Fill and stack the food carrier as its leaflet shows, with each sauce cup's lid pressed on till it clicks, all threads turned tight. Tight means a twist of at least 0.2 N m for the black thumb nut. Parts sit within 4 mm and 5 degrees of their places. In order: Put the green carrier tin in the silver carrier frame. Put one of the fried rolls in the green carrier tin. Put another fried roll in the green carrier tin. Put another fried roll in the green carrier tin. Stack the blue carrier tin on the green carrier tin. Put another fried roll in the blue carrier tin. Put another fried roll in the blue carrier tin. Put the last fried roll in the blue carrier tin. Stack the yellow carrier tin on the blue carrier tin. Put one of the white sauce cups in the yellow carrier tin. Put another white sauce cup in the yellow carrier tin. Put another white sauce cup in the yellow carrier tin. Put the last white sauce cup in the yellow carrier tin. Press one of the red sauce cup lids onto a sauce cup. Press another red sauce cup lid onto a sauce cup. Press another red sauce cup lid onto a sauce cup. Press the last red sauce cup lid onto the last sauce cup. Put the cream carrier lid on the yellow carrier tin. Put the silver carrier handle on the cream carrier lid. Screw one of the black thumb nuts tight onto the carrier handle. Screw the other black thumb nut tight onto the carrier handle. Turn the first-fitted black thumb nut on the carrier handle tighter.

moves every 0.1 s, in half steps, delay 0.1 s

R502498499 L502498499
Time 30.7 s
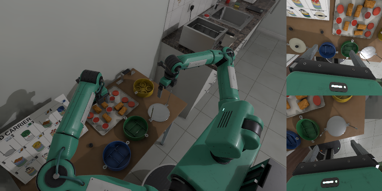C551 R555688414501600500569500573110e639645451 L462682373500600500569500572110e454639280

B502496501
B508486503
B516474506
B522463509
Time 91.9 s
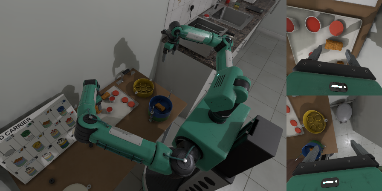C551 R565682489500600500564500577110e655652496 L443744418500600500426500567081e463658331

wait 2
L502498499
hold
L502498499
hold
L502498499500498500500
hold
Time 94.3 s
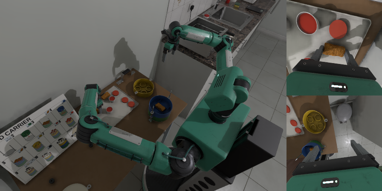C551 R565683489500600500564500577110e655652496 L443754418500600500423500564071e462663333

hold
L500500497501500502497
hold
L500494497500500500500
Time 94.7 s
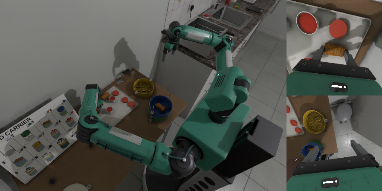C551 R565683489500600500564500577110e655652496 L443754418500600500423500564066e462663333

L502470499500500500497
L504438499
L519412498e504452492
L537400499500502500497e507444492
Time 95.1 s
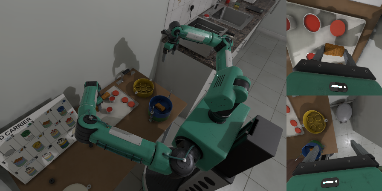C551 R565683489500600500564500577110e655651496 L445742418500600500423500564064e463656331

L561410504e510446497
L582430505
L599454505499500498497
L608476506
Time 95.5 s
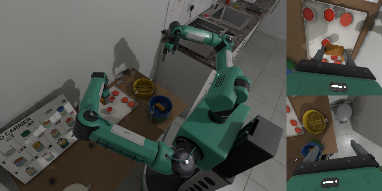C551 R565683489500600500564500577110e655652496 L462727420499600500424500565060e465645330

L614488508
L614494508500502500500
L613498507500502500497e519480535
L613496507502502499496e523480540
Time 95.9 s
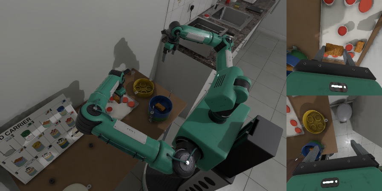C551 R565683489500600500564500577110e655652496 L484725422499600500424500565059e467641334

L614496508e524484545
L616498507e529486551
L616496507
L613496507
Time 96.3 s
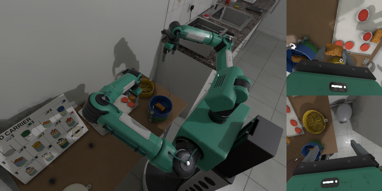C551 R565683489500600500564500577110e655651496 L509725424499600500425499566057e473636343

L613496507
L615496505499502498500
L613496507
L613496507e556488563
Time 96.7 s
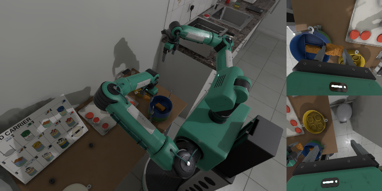C551 R565683489500600500564500577110e654652496 L537724427500600499425500566057e485633359

L613496507
L608496506502502499500
L586498505
L561496504
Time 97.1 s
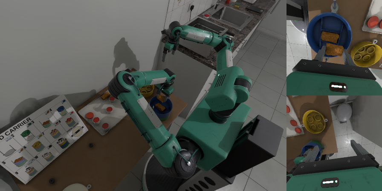C551 R565683489500600500564500577110e654651496 L558724429500600500426500567057e495631369

L533496500500500500500
hold
hold
hold
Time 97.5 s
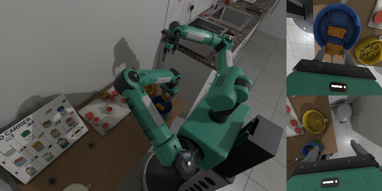C551 R565683489500600500564500577110e654651496 L564724429500600500426500567057e500631374

hold
hold
L497518492502502499500
L493540488502504499500
L494552489
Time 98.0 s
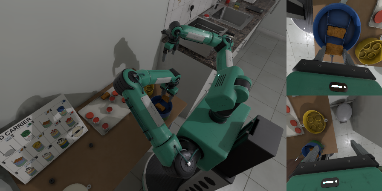C551 R565683489500600500564500577110e654651496 L564727429500600500426500568057e499633374

L499552496
L500544497
L500530497
L499514496e504506505
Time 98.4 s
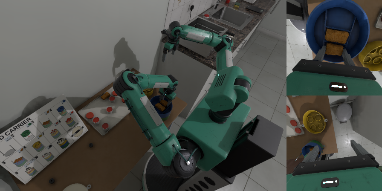C551 R565683489500600500564500577110e654651496 L563737428500600500427500568057e499637377

hold
L500502497
hold
L500498497
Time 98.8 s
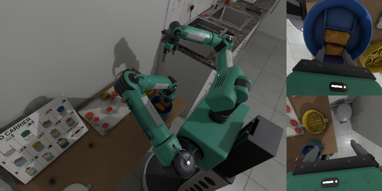C551 R565683489500600500564500577110e654651496 L563738428500600500427500568057e500638377

hold
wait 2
L500498497500500500523
hold
hold
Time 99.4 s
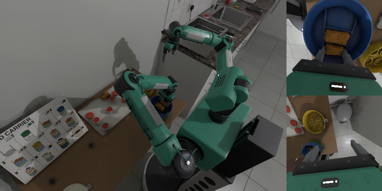C551 R565683489500600500564500577110e654651496 L563738428500600500427500568073e500638377

hold
L500496497
L500476497
L498448497
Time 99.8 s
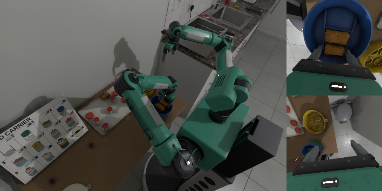C551 R565683489500600500564500577110e654651496 L563736428500600500427500568080e499637376

L483422501500506500500
L461410505500516500500
L430434511500526500500
L402472517500536500500
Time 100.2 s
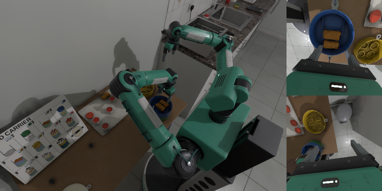C551 R565682489500600500564500577110e654651496 L555720429500600500435500576080e493631368

L390504521500540500500e448532464
L389520522501540502500
L393528518501542502500
L392528517498542501500
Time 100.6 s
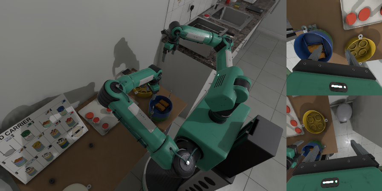C551 R565683489500600500564500577110e654651496 L530724434500600500462500592080e482639360

L392528520500542500500
L392528520501540502500
L392528520501540502500e479538486
L392526520501542502500e484538492
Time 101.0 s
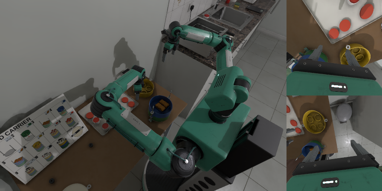C551 R565683489500600500564500577110e654652496 L506730439501600500492500600080e475649355

L392526520501542502500e485542494
L392528520501542502500e490542500
L392528520501540502500
L392526520501540502500
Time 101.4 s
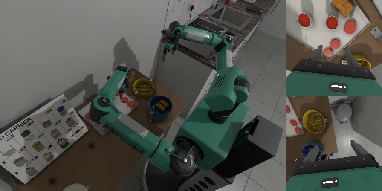C551 R565683489500600500564500577110e654651496 L482737444500600500524500597080e472658354

L393526518501540502500
L396526519501540502500
L412522517501534502500
L438514512501526502500
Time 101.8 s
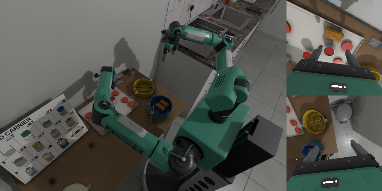C551 R565683489500600500564500577110e655651496 L459743448501600500551500586080e473667357

L466506505501514502500
L488500501
hold
hold
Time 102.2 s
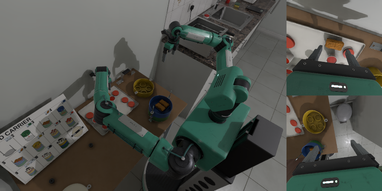C551 R565683489500600500564500577110e655651496 L454744449500600500556500583080e474669359

L503520498500510500500
L504540495500516500500
L504546495500512500500
L500538497
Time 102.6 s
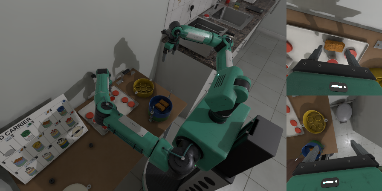C551 R565683489500600500564500577110e655651496 L455751449500600500562500578080e475673360

L500522497
hold
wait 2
L500498497
L500498497500500500497
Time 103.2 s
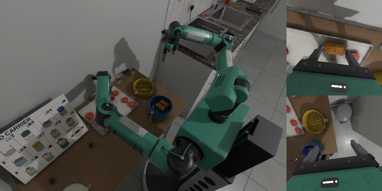C551 R565683489500600500564500577110e655651496 L455754449500600500563500578080e475675360

hold
L503498498500500500497
hold
L500498497501500502497
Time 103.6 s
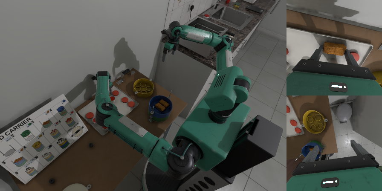C551 R565683489500600500564500577110e655651496 L455754449500600500563500578074e475675360

hold
L500498497500500500497
hold
L500498497500500500497
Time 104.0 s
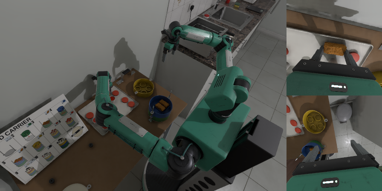C551 R565683489500600500564500577110e655651496 L455754449500600500563500578068e475675360

hold
L502480496
L505450496500498500497
L518422491500490500500
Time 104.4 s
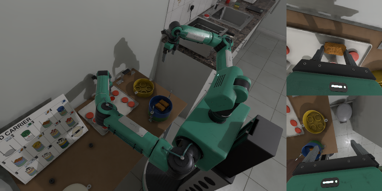C551 R565683489500600500564500577110e655651496 L455750449500600500562500578064e475672359

L544408479502480499500e485434474
L569414468502470499497
L588432460500460500500
L600448459499456498500
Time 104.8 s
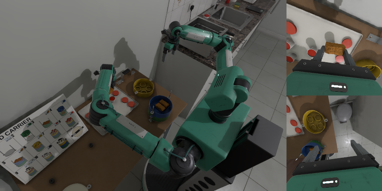C551 R565682489500600500564500577110e655651496 L469732443499600501544500590061e471657351

L606450457499452498497
L606452457499452498500
L606452457500452497500e506450485
L606452457500452497497e513446490
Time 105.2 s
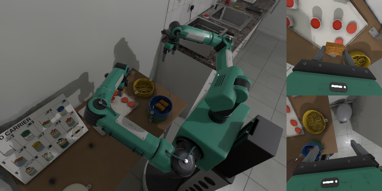C551 R565683489500600500564500577110e655651496 L492722435499600501509500600059e471646345

L606452457499452498500
L606452457499452498500
L607452456499452498500
L606454454499452498500
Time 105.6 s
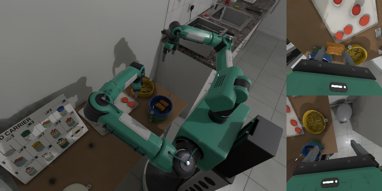C551 R565683489500600500564500577110e654652496 L512713427499600500477500597057e474637344

L607454456500452500500e536440508
L610468456502452499497e541442514
L610492456500452497496e543454523
L597528459499456498508
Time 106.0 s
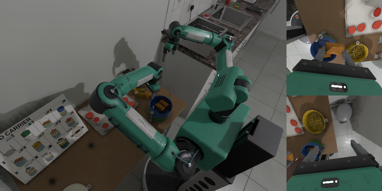C551 R565682489500600500564500577110e654651496 L538705417499600500440499580056e484621347

L571568471499466498508
L544586482500480497500
L520576490502492499500
L506548495
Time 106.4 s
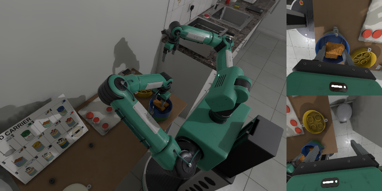C551 R565683489500600500564500577110e654651496 L549721413500600500427500568056e488624356

L502518496
L501502494500500500500
hold
hold
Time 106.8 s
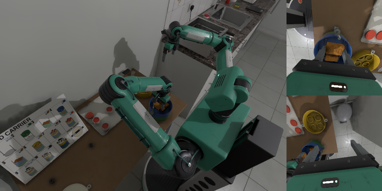C551 R565683489500600500564500577110e654651496 L549724412500600500427500568056e488625357

hold
L499518498
L499540498
L502550499e505524524
L502550499e507522525
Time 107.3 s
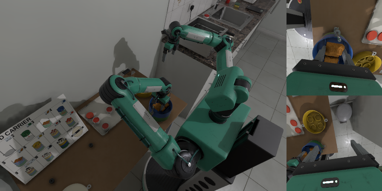C551 R565683489500600500564500577110e654652496 L549730413500600500427500568056e489628361

L500542497
L499532496
L500516497
hold
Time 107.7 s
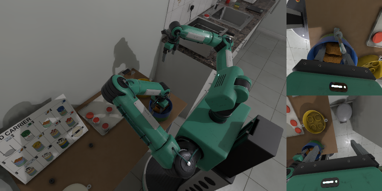C551 R565683489500600500564500577110e654651496 L549739412500600500427500568056e489632364

hold
R482520493500500500460 L500498497500500500515
R464544489500500500460 L500492497
R447564487500500500460 L498468497
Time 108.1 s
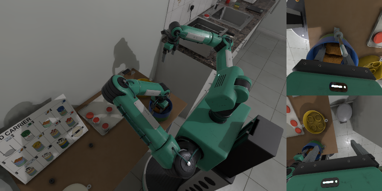C551 R563686489500600500564500577091e651652496 L550739412500600500427500568071e489632364

R438576485500498500468 L494438492
R434584483 L479424469
R432584484e436518506 L459426443
R432584484 L442448424e456468400
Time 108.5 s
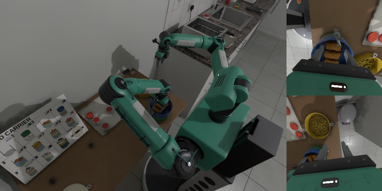C551 R549704486501600499563500577048e638657498 L546726408500600500427500568071e484624351

R432582484 L432476411e454482394
R432584484501498502500 L428488406
R433584485 L427490405
R433582485 L426490403
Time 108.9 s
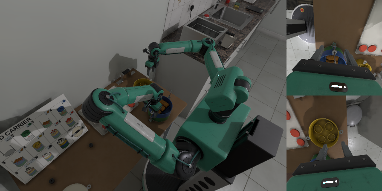C551 R534723483501600500563500578048e623663498 L531720389500600501427500568071e474622324

R438576485 L427490405e470514362
R450562488 L426488403e481520353
R466544491 L427488405e488532348
R481522495 L430490405
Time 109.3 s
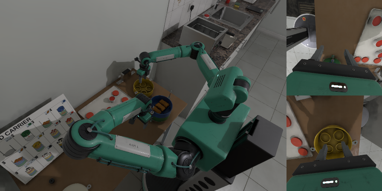C551 R522738480501600500563500578048e611670496 L515718369500600501427500569071e469627291

L431490409e500574349
L443492425e505576375
R503498500 L460494445e509562416
L479496473
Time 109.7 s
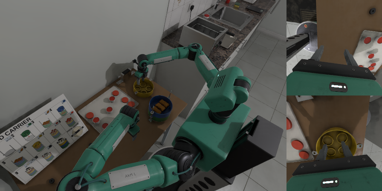C551 R520740479500600500562500578048e610670496 L502716351501600501427500568071e471642263

L494498492
hold
hold
hold
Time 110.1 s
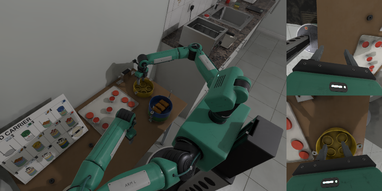C551 R520740480500600500562500578048e610670496 L500715349500600500427500568071e472643262

hold
hold
R503498500
hold
hold
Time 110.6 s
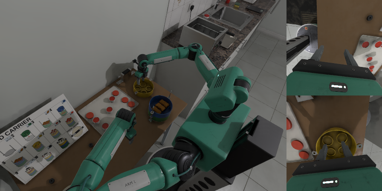C551 R520740480500600500563500578048e610670496 L500715349500600500427500568071e471643262

hold
R504518499
R506538498500498500500
R506548498
R502550499
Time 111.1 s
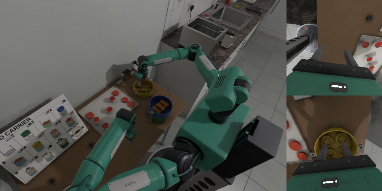C551 R521746480500600500562500579048e610674496 L500716349500600500427500568071e471643262

R502546499
R502536499
R504520499
hold
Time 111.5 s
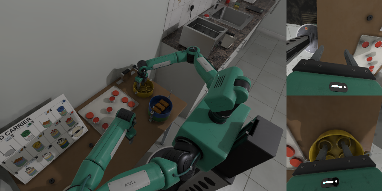C551 R521755479501600500562500579048e610678495 L500716349500600500427500568071e471643262

hold
hold
R500498500500500500460
R500498500500500500460
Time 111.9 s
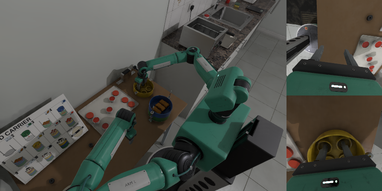C551 R521755480500600500562500579042e610678495 L500715349500600500427500568071e471643262

R502498499500500500460
R502498499500500500475
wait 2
R503484498
R503456498
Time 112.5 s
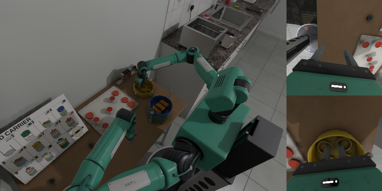C551 R521755479501600500562500579025e610677495 L500716349500600500427500568071e471643262

R506426491 L502498499
R515408476500502500500e512454503
R521404459e515454503
R528412441500502500500e514462502
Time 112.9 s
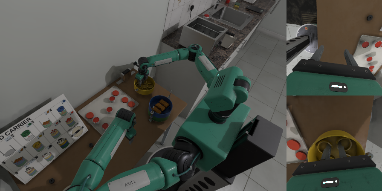C551 R522742477500600500562500578025e612671496 L500715349500600500427500568071e471643262

R533422432e513462500
R537426424499504498500e509462498
R538428421e506464498
R538428421499504498500e503468498
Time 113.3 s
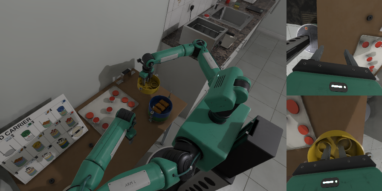C551 R530722461499600501564500577025e616660496 L500715349500600500427500568071e472643262

R539430422e498464494
R538430421497502500500e493460490
R538436418497504500500e490464490
R542450413499504498500e484466489
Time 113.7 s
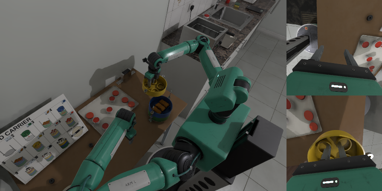C551 R538707444499600500566500575025e615651495 L500715349500600500427500568071e471643262

R537492426
R524548452499502498500
R512576476
R506568491
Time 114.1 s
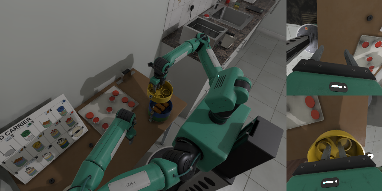C551 R544711431500600501568500574025e611654494 L500715348500600500427500568071e471643262

R503542498
R504516499
hold
hold
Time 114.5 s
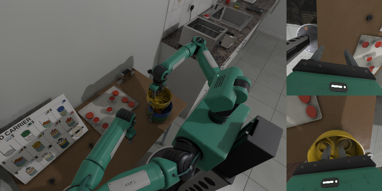C551 R544719430500600500568500574025e611657494 L500715349500600500427500568071e472643262

hold
hold
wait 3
R517498489e502494499
R531500479e506494501
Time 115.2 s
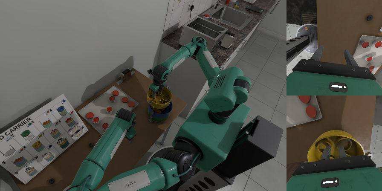C551 R545719430500600500568500574025e611656494 L500716349500600500427500568071e471643262

R530502480e507500502
R522506486500498500500e505504504
R512510493
R504512499
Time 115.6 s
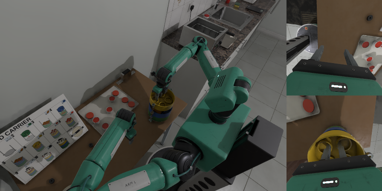C551 R550720426500600500567500574025e612657495 L500715349500600500427500568071e471643262

R502508499
hold
hold
hold
